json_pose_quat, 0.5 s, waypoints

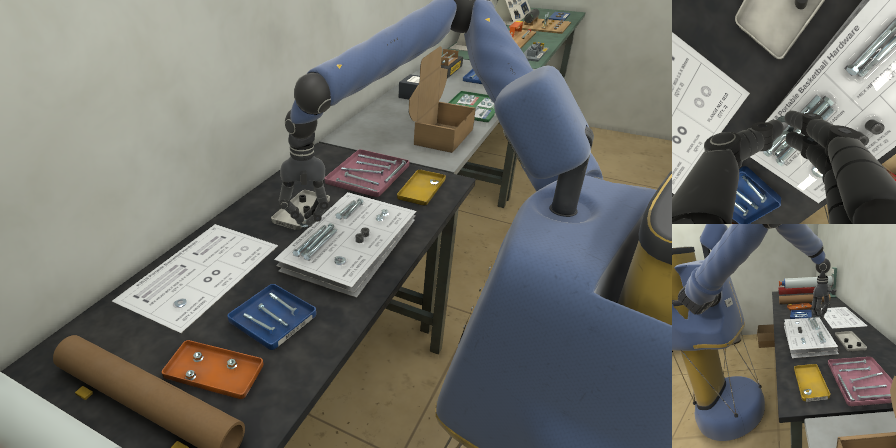R 697 -46 110, 2 2 -100, -69 -72 -3, 1, tips 0 -12 176, 15 10 178, -15 13 178. Base. Camera -156 815 881, 55 -63 -55, -77 -64 -2
{"arm": {"position": [0.697, -0.046, 0.110], "rotation": [0.012, -0.928, 0.372, -0.006], "gripper": 0.001, "thumb": [0.000, -0.012, 0.176], "index": [0.015, 0.010, 0.178], "middle": [-0.015, 0.013, 0.178]}, "base": [0.000, 0.000, 0.000]}

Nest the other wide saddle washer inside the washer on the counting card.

{"arm": {"position": [0.735, 0.148, 0.109], "rotation": [0.017, -0.957, 0.288, -0.006], "gripper": 0.000, "thumb": [0.000, -0.006, 0.173], "index": [0.015, 0.006, 0.175], "middle": [-0.015, 0.009, 0.176]}}
